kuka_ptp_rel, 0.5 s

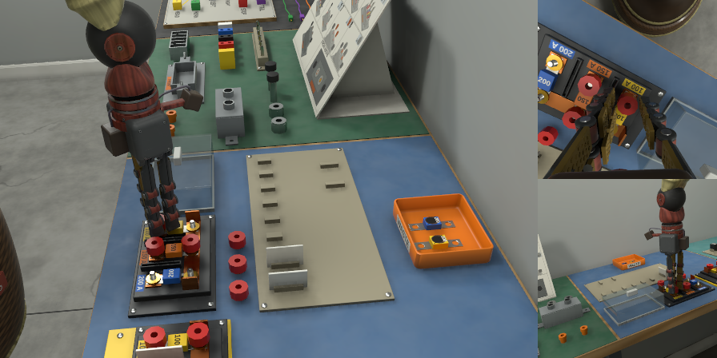R joints -18 6 44 111 1 19 154, 410 129 53, 0 0 -100, -69 72 0, 30. Torso joints 302. Camera 696 -511 583, -15 81 -57, 99 15 -4

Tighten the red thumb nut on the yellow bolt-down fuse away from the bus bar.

PTP_REL {A1 -0.04, A2 -0.19, A3 0.10, A4 0.03, A5 -0.22, A6 0.19, A7 -18.14}
GRIP(31.5)
